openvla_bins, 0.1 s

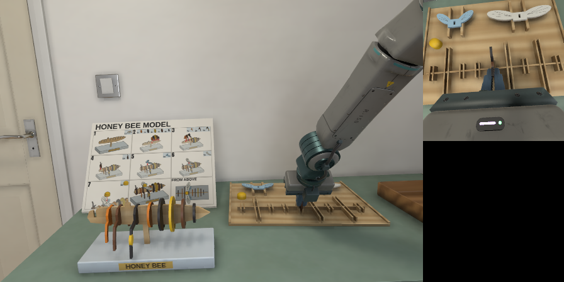R 253 169 733, 9 66 75, 100 -3 -9, 4. Base. Camera 355, -4 -98 -18

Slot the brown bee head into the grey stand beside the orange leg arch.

128 128 128 128 128 128 0 128 128 128
